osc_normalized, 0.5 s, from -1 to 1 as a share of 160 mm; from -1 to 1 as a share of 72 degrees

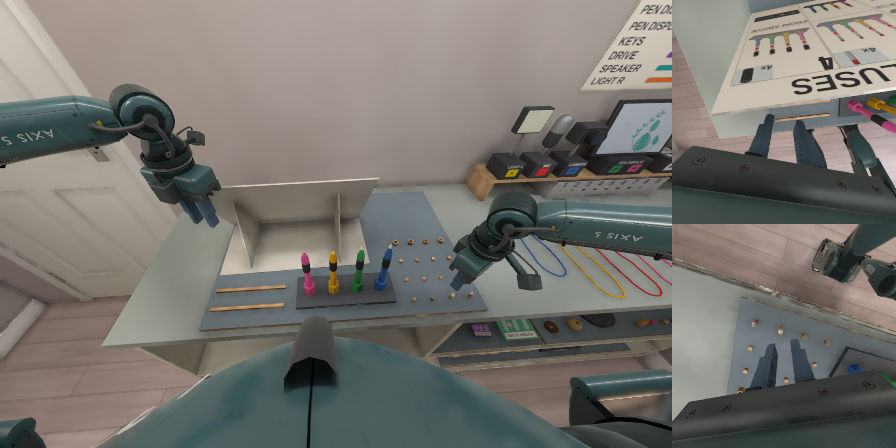R 353 -312 97, 0 0 -100, -49 87 0, 20. L 462 238 233, 1 1 -100, -36 -93 -1, 28. Base. Head -4 46. Camera 110 -7 556, 70 -5 -71, -8 -100 0

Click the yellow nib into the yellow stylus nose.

[-0.006, -0.042, -0.175, 0.000, 0.000, 0.000, 0.64, 0.000, 0.000, 0.000, 0.000, 0.000, 0.000, 0.48, 0.000, 0.000, 0.000, 0.000, 0.000]
